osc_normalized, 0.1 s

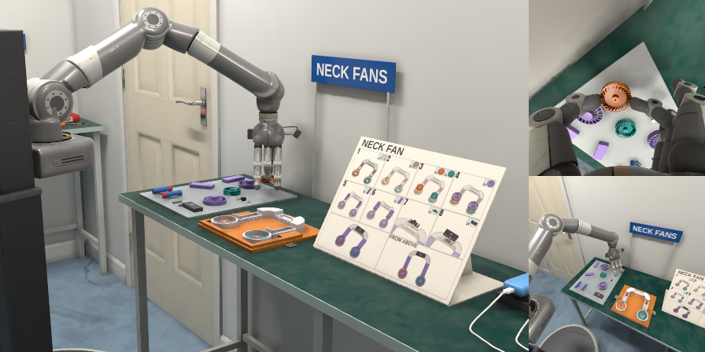R 635 -315 859, 0 -1 -100, -79 -61 0, 44, tips 0 -37 160, 30 97 175, 0 30 160, -30 103 173. Camera -985 -1645 1378, 75 62 -24, 64 -77 1

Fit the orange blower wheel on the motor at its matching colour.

[-0.066, -0.022, 0.043, 0.008, 0.005, 0.015, 0.62, 0.000, 0.000, 0.000, 0.000, 0.000, 0.000, 0.000, 0.000, 0.000, 0.000, 0.000, 0.000]
